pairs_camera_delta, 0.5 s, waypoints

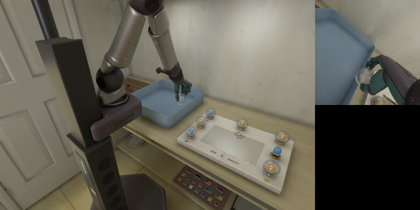R 135 -48 974, 5 87 50, 61 -42 67, 48, tips 15 14 124, 24 77 125, 6 77 125, -10 43 56, -22 41 51. Base. Camera 606, -5 -87 -49

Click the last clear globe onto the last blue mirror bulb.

position x=+158 y=+68 z=-139 rotation rx=+0.2 ry=+9.5 rz=+4.9 grip=-15 thumb thumb_x=+2 thumb_y=+32 thumb_z=-8 index index_x=-3 index_y=-17 index_z=-4 middle middle_x=+0 middle_y=-17 middle_z=-5 ring ring_x=+0 ring_y=+0 ring_z=+0 little little_x=+1 little_y=-1 little_z=+1
